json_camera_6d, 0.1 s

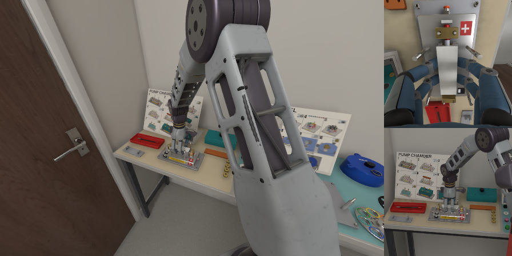R -61 115 709, 0 84 55, -37 51 -78, 26, tips 18 -21 146, 18 21 146, -18 21 146, -18 -21 146. Base. Head -18 33. Camera 541, 0 -84 -54
{"arm": {"position": [-0.061, 0.115, 0.709], "rotation": [0.928, 0.203, -0.313, -0.373, 0.507, -0.777], "gripper": 0.026, "thumb": [0.018, -0.021, 0.146], "index": [0.018, 0.021, 0.146], "middle": [-0.018, 0.021, 0.146], "ring": [-0.018, -0.021, 0.146]}, "base": [0.000, 0.000, 0.000], "head": [-0.319, 0.574]}

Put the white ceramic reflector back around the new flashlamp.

{"arm": {"position": [-0.061, 0.116, 0.710], "rotation": [0.928, 0.203, -0.313, -0.373, 0.507, -0.777], "gripper": 0.031, "thumb": [0.018, -0.024, 0.146], "index": [0.018, 0.023, 0.147], "middle": [-0.018, 0.024, 0.146], "ring": [-0.018, -0.024, 0.146]}, "base": [0.000, 0.000, 0.000], "head": [-0.316, 0.574]}
